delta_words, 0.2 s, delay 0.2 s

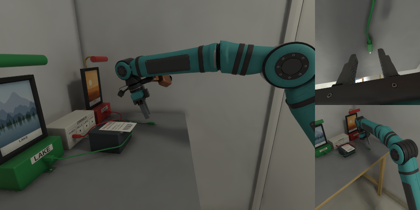R -53 251 703, 35 94 0, 3 -2 100, 42. Camera 308, -1 28 96, 100 2 0

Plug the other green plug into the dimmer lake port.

R right 10 down 6 away 5 tipnear 1 cw 7
